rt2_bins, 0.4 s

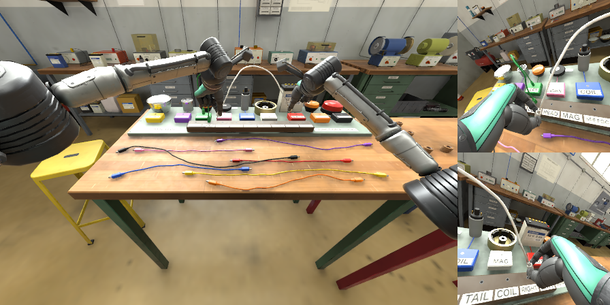R 765 -242 980, 35 12 -93, 84 -47 26, 1, tips 14 35 124, 16 57 125, 7 44 64, -10 43 57, -22 42 52. L 716 41 983, 17 -18 -97, -82 -57 -4, 1, tips 14 -34 125, 16 -56 126, 6 -44 68, -10 -42 60, -21 -40 54. Base. Head 0 27. Camera 189 0 1222, 77 0 -64, 0 -100 0

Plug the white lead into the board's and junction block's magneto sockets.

0 163 148 120 179 119 97 255 128 128 128 128 128 128 128 129 127 128 128 128 128 128 127 152 101 120 83 103 134 255 128 124 126 129 131 127 128 128 126 128 127 126 128 127 126 128 128 128 128 128
